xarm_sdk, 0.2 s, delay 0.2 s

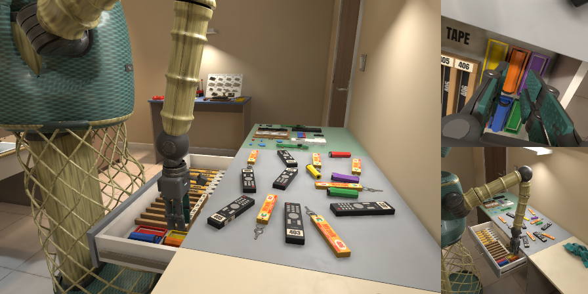R 469 -382 782, 1 0 -100, -15 -99 0, 28. Base. Camera 661 -1015 1214, -10 94 -31, 99 10 -1
arm.set_servo_cartesian([468.6, -381.6, 782.2, -180.0, -0.3, -8.8])
arm.set_gripper_position(211)
base.move(0.0, 0.0, 0.0)

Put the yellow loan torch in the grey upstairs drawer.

arm.set_servo_cartesian([500.6, -358.7, 871.8, -179.9, -0.3, -0.6])
base.move(0.1, 0.0, 0.0)
